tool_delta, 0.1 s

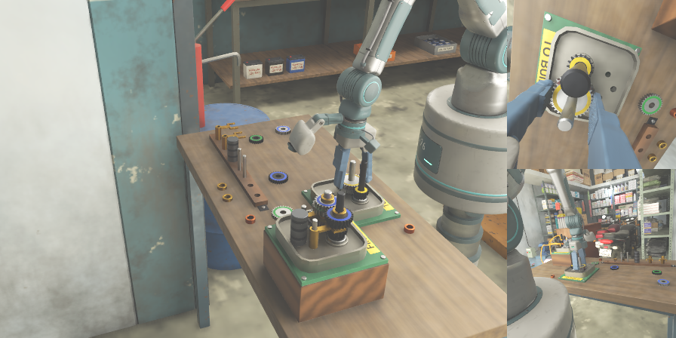R 216 706 1131, -9 100 -3, -93 -9 -35, 60. Base. Camera 1567, 0 51 86, 100 0 0

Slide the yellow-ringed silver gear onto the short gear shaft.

R499499501499500500510 B500500500
